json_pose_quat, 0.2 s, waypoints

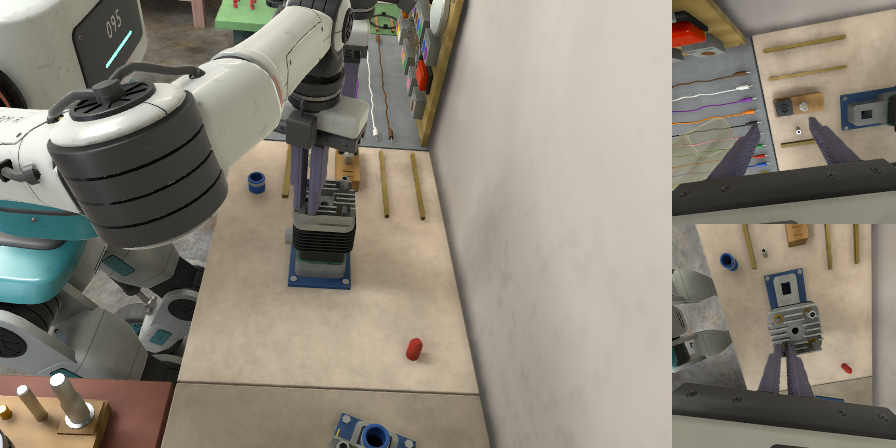R 405 -93 161, 0 0 -100, 95 -32 0, 10. L 460 220 139, 0 0 -100, 0 -100 0, 86. Base. Camera 417 -621 644, 4 71 -70, 100 2 8
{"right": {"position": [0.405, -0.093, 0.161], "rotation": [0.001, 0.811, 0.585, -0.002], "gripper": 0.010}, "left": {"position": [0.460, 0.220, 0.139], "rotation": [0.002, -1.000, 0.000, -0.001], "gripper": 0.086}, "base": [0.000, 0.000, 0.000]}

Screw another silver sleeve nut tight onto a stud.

{"right": {"position": [0.405, -0.091, 0.161], "rotation": [0.002, 0.925, 0.379, -0.001], "gripper": 0.000}}
